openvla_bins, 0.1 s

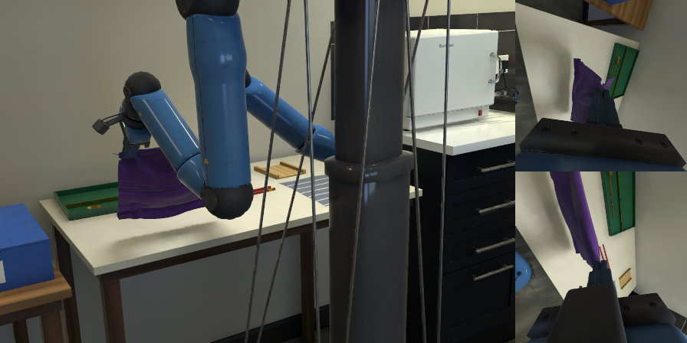R -118 -81 1581, -29 57 77, -37 -81 46, 2. L -309 -48 1484, -28 57 77, -37 -80 46, 2. Base. Camera 568, -4 -96 -26

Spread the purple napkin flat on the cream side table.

128 128 128 128 128 128 0 128 128 128 128 128 128 7 115 130 128
